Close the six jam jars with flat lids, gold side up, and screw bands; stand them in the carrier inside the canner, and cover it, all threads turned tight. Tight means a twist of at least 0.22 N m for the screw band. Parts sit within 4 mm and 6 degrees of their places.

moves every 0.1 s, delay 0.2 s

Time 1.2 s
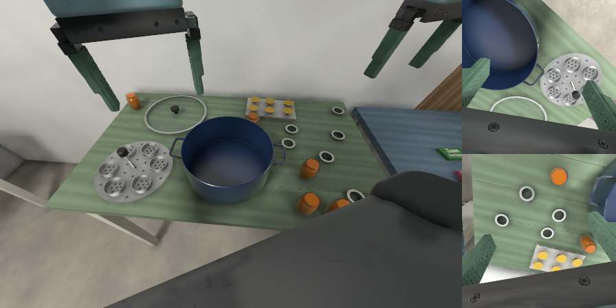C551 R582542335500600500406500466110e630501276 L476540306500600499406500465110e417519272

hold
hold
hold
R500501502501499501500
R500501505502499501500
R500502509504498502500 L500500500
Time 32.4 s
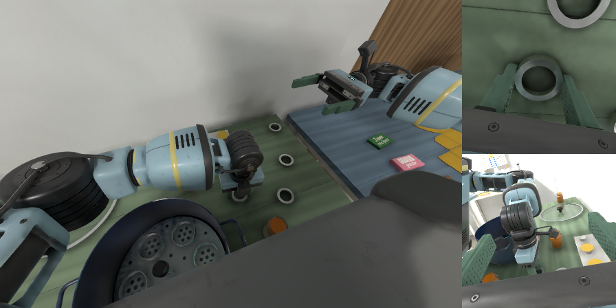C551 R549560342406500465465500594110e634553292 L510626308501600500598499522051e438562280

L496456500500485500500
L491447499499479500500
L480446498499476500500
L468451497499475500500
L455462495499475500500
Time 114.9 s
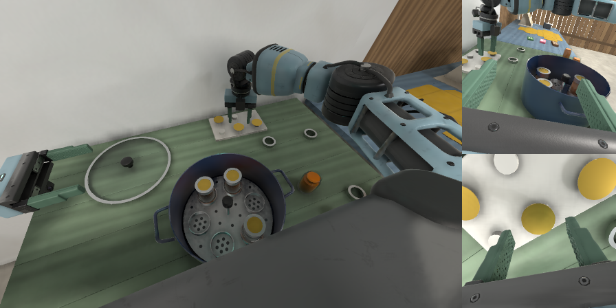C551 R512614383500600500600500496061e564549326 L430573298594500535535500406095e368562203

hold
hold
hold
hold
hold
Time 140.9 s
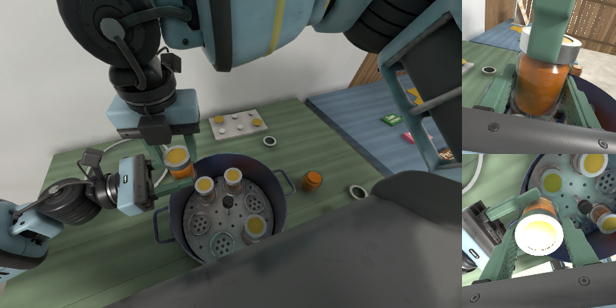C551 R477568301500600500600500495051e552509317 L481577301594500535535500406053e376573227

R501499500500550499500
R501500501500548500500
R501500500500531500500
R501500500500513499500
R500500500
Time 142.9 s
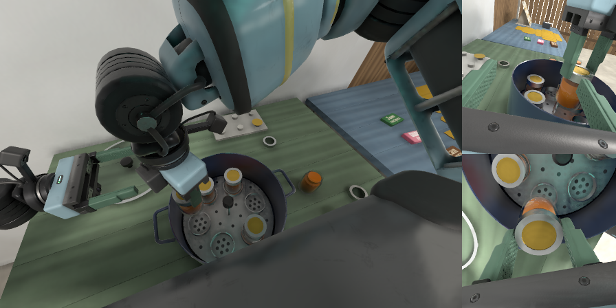C551 R481586287500600501579500438051e549508316 L448573298594500535535500406095e369566208

R500521500500494500500 L462496497
R500510500 L473497497
L483497498
L492499500
hold
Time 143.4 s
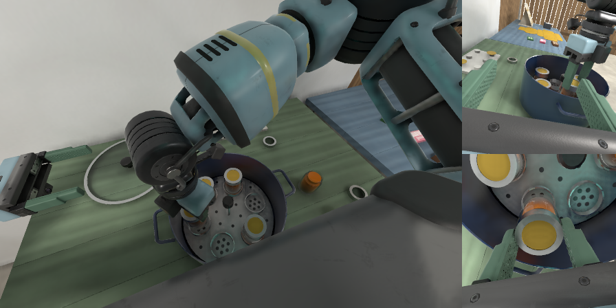C551 R481597286500600501585500447051e546514318 L430571297594500535535500406095e367562202

hold
hold
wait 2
R500509501
R500519502
R500523501
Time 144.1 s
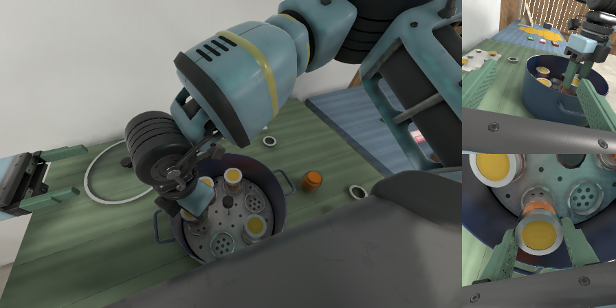C551 R481597286500600501585500447051e545514318 L429571297594500535535500406095e367562202

R499520501
R499515500
R500510500
R501505499
hold
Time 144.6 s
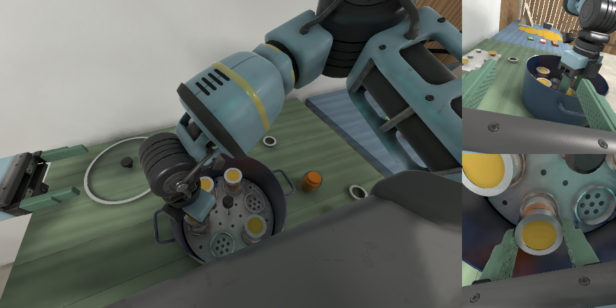C551 R481608287500600501585500447051e543520319 L429571297594500535535500406095e367562202

R500500500
hold
R500501500500500500510
hold
hold
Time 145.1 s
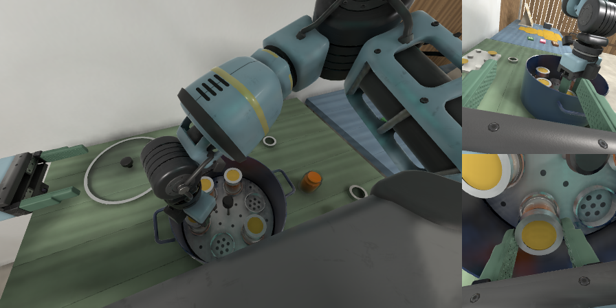C551 R481609287500600501585500447060e543520319 L429571297594500535535500406095e367562202

hold
R500498500
R500487501500499500500
R501475503
R507466515500498500500
R515464529500496500500
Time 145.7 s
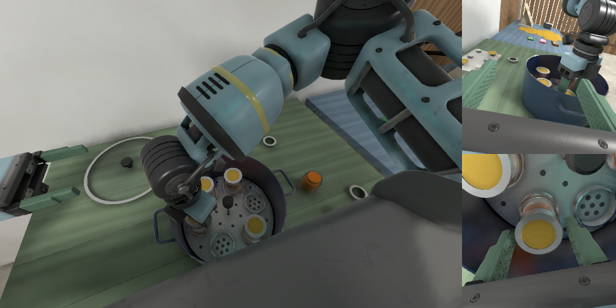C551 R481605287500600501585500447061e545518319 L429571297594500535535500406095e367562202

R521472542500496500500e543490504
R524483550500496500500e543497504
R526493554500496500500e542506505
R526497555500496500500e536510504
R526501555500496500500e532509502
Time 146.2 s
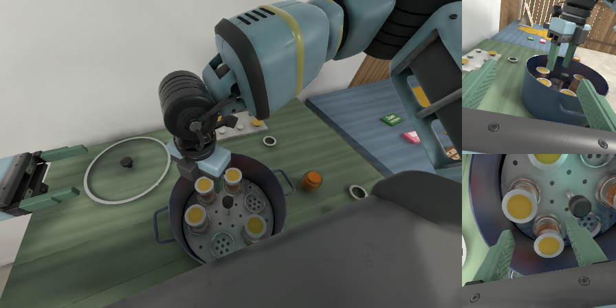C551 R491591307500600501588501453061e566515321 L429571297594500535535500406095e367562202

R526503554500495500500e529510501
R526503554501495500500
R526504555501496500500
R526503555501496500500
R526504554500496500500
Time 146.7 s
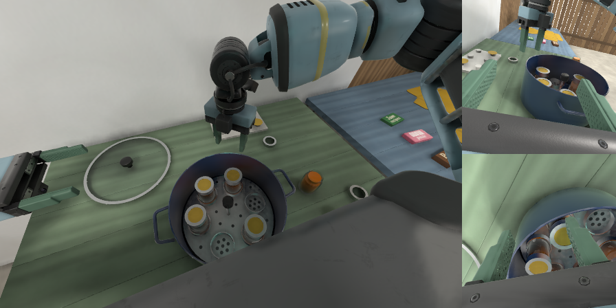C551 R505591337499600500592501461061e581521322 L429571297594500535535500406095e367562202

R526504554500496500500
R526506554501496500500
R525510554501495500500
R524515553501495500500
R522523549501496500500
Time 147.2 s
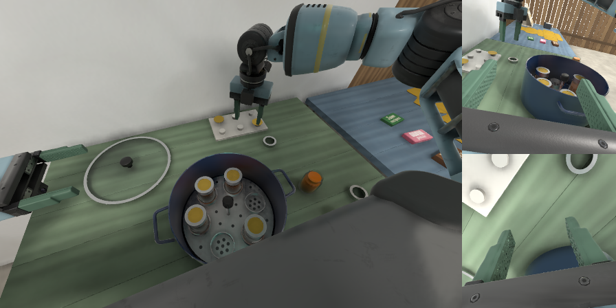C551 R520594366499600500595501468061e583528324 L429571297594500535535500406095e367562202

R520531544501496500500
R514537532501496500500
R508538520501497500500
R503530509501498500500
R500520503
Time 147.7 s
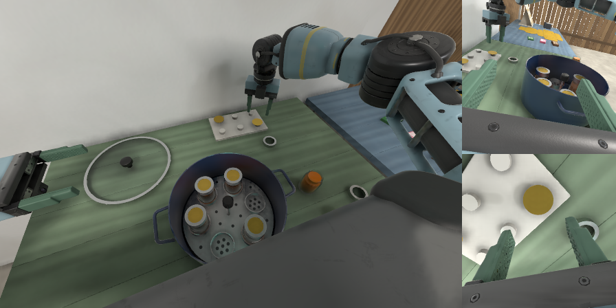C551 R531609388499600500597501475061e574542326 L429571297594500535535500406095e367562202

R499510501501499500500
hold
hold
hold
hold
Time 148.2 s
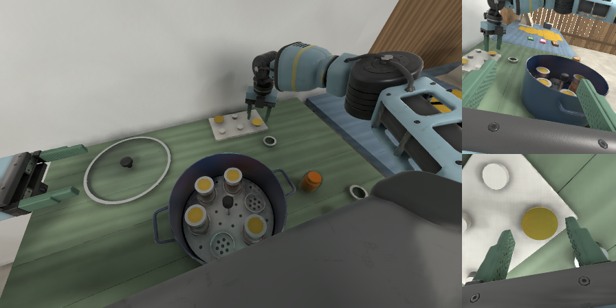C551 R531616390499600501597501477061e573545327 L429571297594500535535500406095e367562202

R501506500
R501511500
R501511500
R500507500
hold
hold
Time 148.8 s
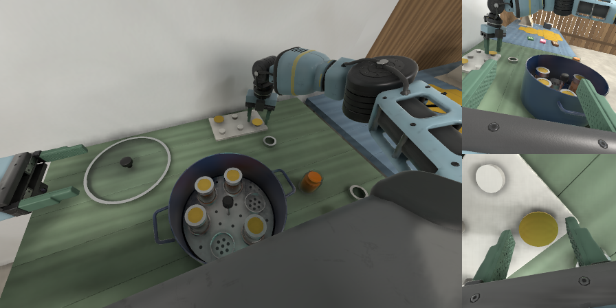C551 R531620390499600501597501477061e572547326 L429571297594500535535500406095e367562202

R500500500500500500480
hold
hold
hold
R500500500500500500495
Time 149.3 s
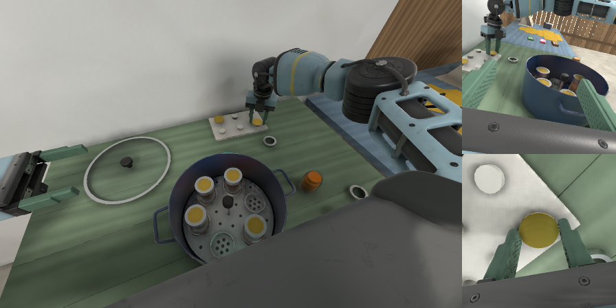C551 R531621390499600501597501477044e572547326 L429571297594500535535500406095e367562202

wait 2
R503489497500495500500e506489500
R509479491500490500500
R520476481500484500500
R530481471499479500500
R537482465500475500500
R542484461500473500500
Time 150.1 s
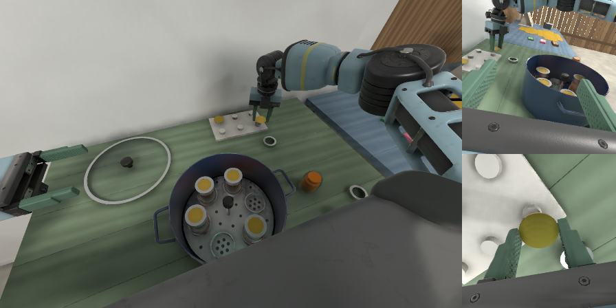C551 R537613384500600501600500495044e587539324 L429571297594500535535500406095e367562202

R544486458499471500500
R545487457499471499500
R545487457500471499500e553498464
R545487457500471500500e550501459 Le500499500
R545488457499470500500
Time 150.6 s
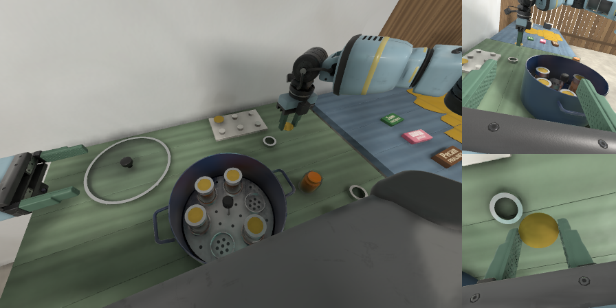C551 R560605363500600501589500545044e618535308 L429571297594500535535500406095e367562202

R545489456499470499500
R542488460500473500500
R537490465500476500500
R529492473499481499500
R520495482499487499500
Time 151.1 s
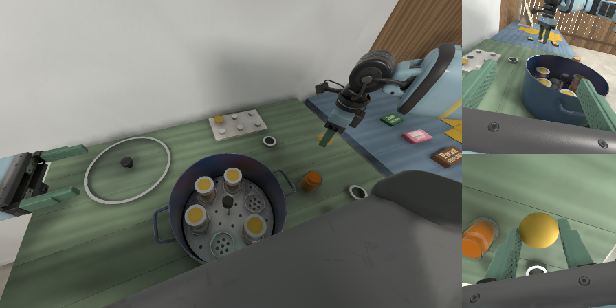C551 R583599340499600501555500584044e640543284 L429571297594500535535500406095e367562202

R511497490499493499500
hold
R501500500500500500500
hold
hold
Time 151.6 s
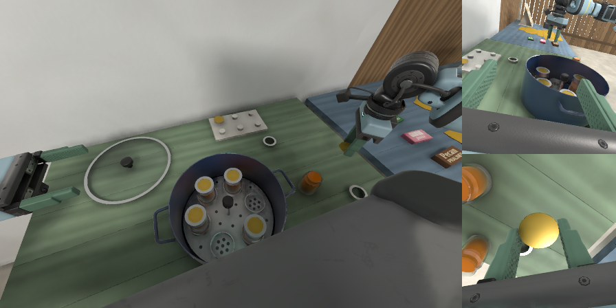C551 R590597333500600500540500592044e643545277 L429571297594500535535500406095e367562202

B495501500
B485504500
B471507501
B457510501
B448513501
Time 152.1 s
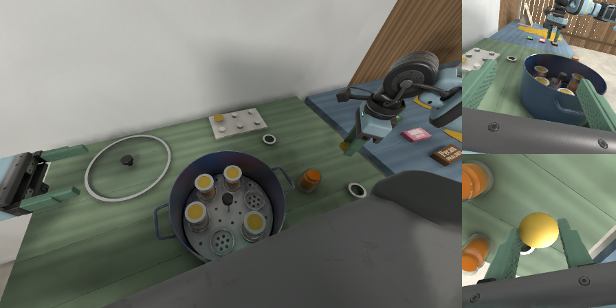C551 R590597333500600500540500592044e644545276 L429571297594500535535500406095e367562201

B443514501
B444514501
B449512501
B457510501
B469508501
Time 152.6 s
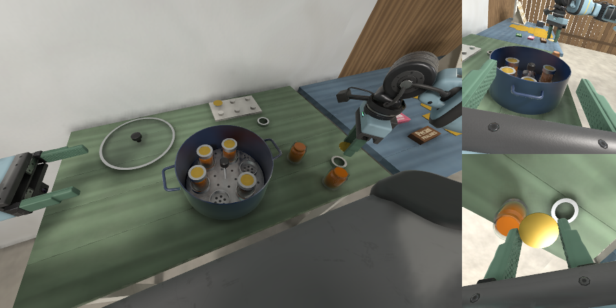C551 R590597334500600501540500592044e643545278 L429571297594500535535500406095e367562203

L500501502 B483504501
hold
hold
hold
hold
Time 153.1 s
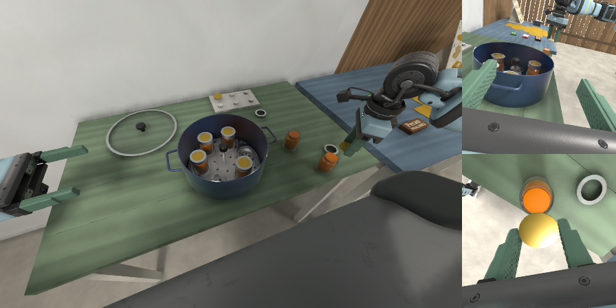C551 R590597333500600500540500592044e643545277 L429571297594500535535500406095e367562202

hold
hold
hold
R493509502
R487517503
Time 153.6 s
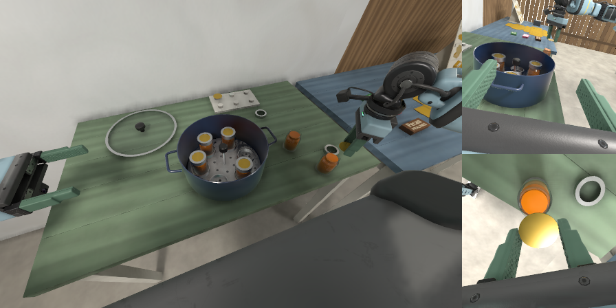C551 R590597333500600500540500592044e643545277 L429571297594500535535500406095e367562202

R489522503
R495523502
R499518500
R500512499
R500506500
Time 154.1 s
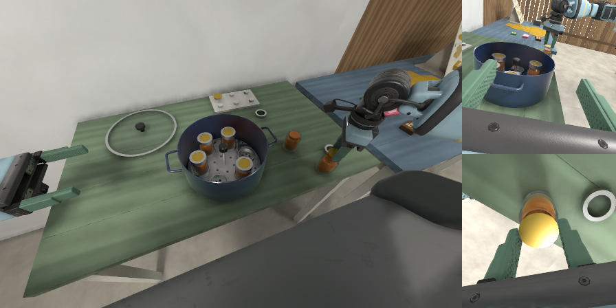C551 R586608334500600500540500592044e642545281 L429571297594500535535500406095e367562202

hold
hold
hold
R500500500500500500500
hold
hold
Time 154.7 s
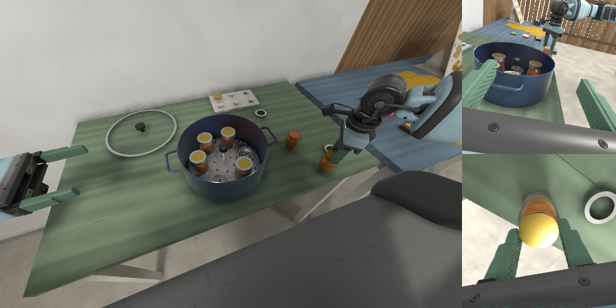C551 R586609334500600501540499592044e642545281 L429571297594500535535500406095e367562202

hold
R500500501500500500515
hold
hold
hold
R500496500500498500511
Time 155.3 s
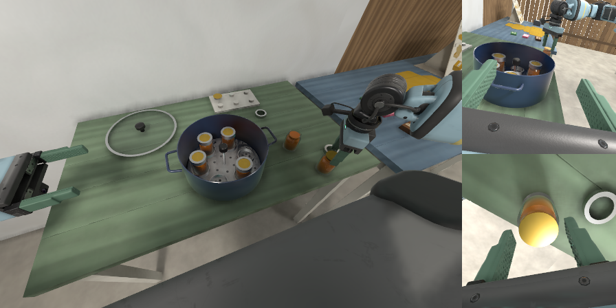C551 R586609335500600501540499592059e642545281 L429571297594500535535500406095e367562202

R500484501500493500500
R506475509500486500500
R518477528500475500500
R528490542500466500500
R529511544499462500500
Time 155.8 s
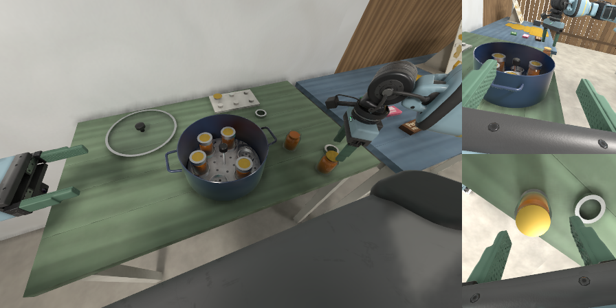C551 R590600340500600501519499598070e641544282 L429571297594500535535500406095e367562202

R524529535500463500500
R513542519501466500500
R504544505501472500500
R500535500501480499500
R499522499501488500500
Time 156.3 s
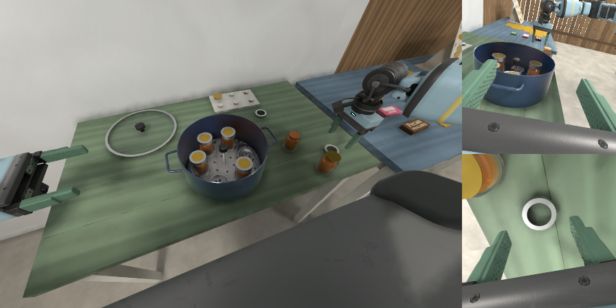C551 R599615355499600500457500591070e637544289 L429571297594500535535500406095e367562202

R500510499500495500500
hold
hold
R500508501e498498504
R501515501e497497505
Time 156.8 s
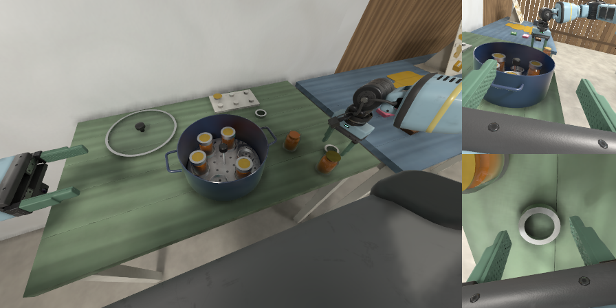C551 R599621354500600500448500585070e636545290 L429571297594500535535500406095e367562202

R501514501e497500504
R500510500
R500506500
hold
hold
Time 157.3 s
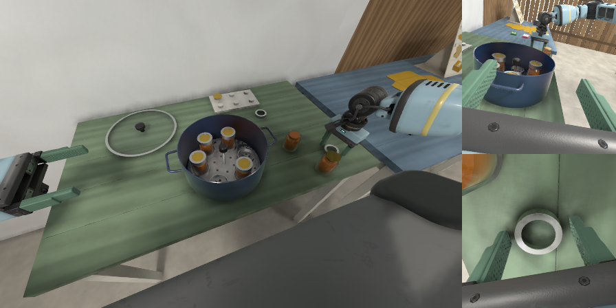C551 R600627355500600500448500585070e635545292 L429571297594500535535500406095e367562202

R500500500500500500469
hold
hold
hold
hold
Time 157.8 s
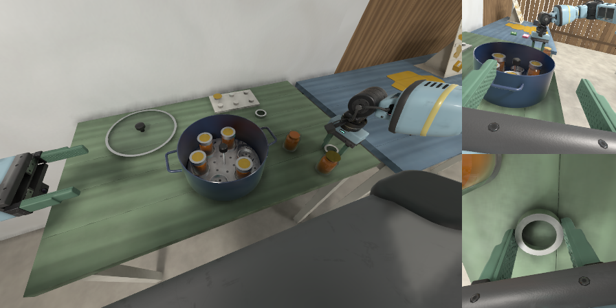C551 R600627355500600500448500585052e635545292 L429571297594500535535500406095e367562202

hold
R500490500500494500500
R499480500500487500500
R498468498500476500500
R497460495500465500500
R493455490500459500500
R489457484500457499500
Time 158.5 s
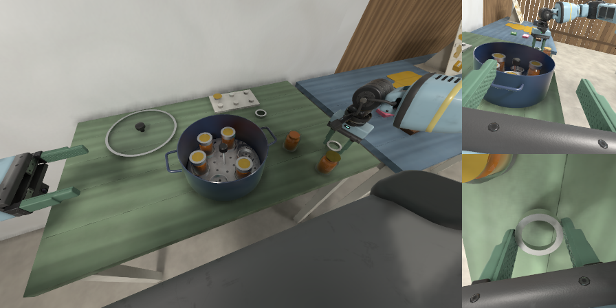C551 R599616354500600500427500568052e637544288 L429571297594500535535500406095e367562202

R483466476500456499500
R478476469499457500500
R477488468499461500500
R479498472500466500500
R487507482500475500500
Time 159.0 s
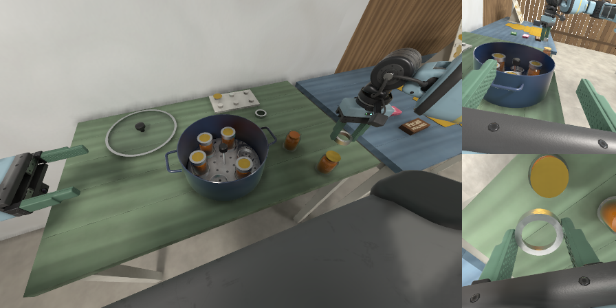C551 R591598342500600501400500495052e641543283 L429571297594500535535500406095e367562202

R494511492499485500500
R498508497499493500500
hold
hold
R501508502495500502500
